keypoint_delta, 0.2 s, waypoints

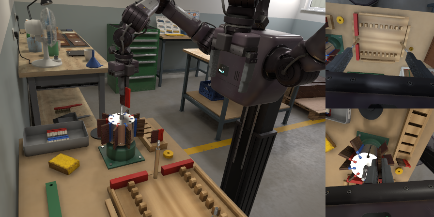R -122 360 891, 1 100 0, 70 -1 71, 7. L 182 186 600, 0 100 0, 46 0 -89, 110. Base. Camera 609, 4 43 90, 100 -9 0

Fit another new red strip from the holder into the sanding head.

R477512494500500509497501491 L500500500 B500500500
